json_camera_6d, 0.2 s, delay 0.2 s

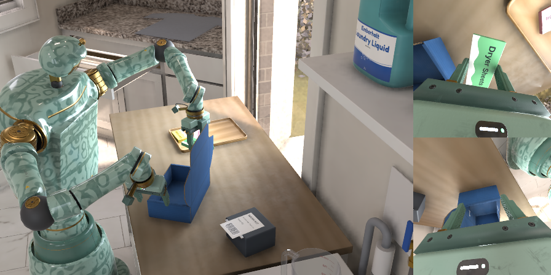R -167 195 1546, 14 60 79, -96 -11 25, 80. L -37 24 1896, 5 87 49, 66 -39 64, 57. Base. Camera 1057, -3 -87 -49
{"right": {"position": [-0.167, 0.195, 1.546], "rotation": [-0.236, 0.793, -0.561, -0.962, -0.108, 0.252], "gripper": 0.080}, "left": {"position": [-0.037, 0.024, 1.896], "rotation": [-0.748, -0.295, 0.595, 0.662, -0.394, 0.637], "gripper": 0.057}, "base": [0.000, 0.000, 0.000]}

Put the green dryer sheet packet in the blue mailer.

{"right": {"position": [-0.167, 0.195, 1.546], "rotation": [-0.236, 0.794, -0.561, -0.962, -0.108, 0.252], "gripper": 0.080}, "left": {"position": [-0.070, 0.071, 1.806], "rotation": [-0.852, -0.228, 0.472, 0.523, -0.434, 0.733], "gripper": 0.055}, "base": [0.000, 0.000, 0.000]}
